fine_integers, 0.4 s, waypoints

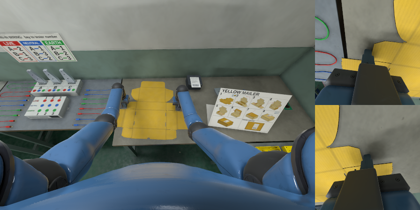R 583 -178 12, 0 0 -100, -7 -100 0, 0. L 615 244 12, 0 0 -100, -7 -100 0, 0. Base. Camera 94 -2 868, 52 -2 -86, -3 -100 0
58289,-17795,1200,31372,-1155,20,0,61451,24388,1201,31388,-1168,29,0,0,0,0

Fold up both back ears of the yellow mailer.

58436,-17156,1214,31375,-1157,-22,0,61411,23789,1213,31359,-1159,-11,0,24,2,-2
